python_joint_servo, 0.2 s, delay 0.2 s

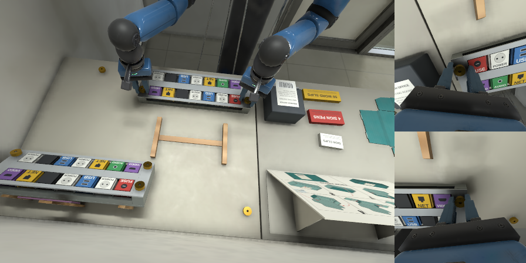R joints 1 -1 109 0 -108 148, 421 -220 59, -1 0 -100, 51 -86 0, 23. L joints -20 -21 126 0 -105 -167, 290 140 59, 0 0 -100, -12 -99 0, 34. Torso joints 723. Base. Camera 737 106 644, -39 -12 -91, -42 91 6
right.servo_j([0.013, -0.023, 1.896, 0.000, -1.880, 2.589])
right.gripper.move(0.023)
left.servo_j([-0.343, -0.361, 2.199, 0.004, -1.835, -2.918])
left.gripper.move(0.034)
torso.move(0.723)
base.move(0.000, 0.000, 0.000)

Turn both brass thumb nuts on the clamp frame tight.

right.servo_j([0.011, -0.024, 1.897, -0.002, -1.877, 2.915])
right.gripper.move(0.037)
left.servo_j([-0.344, -0.362, 2.200, 0.004, -1.835, -2.915])
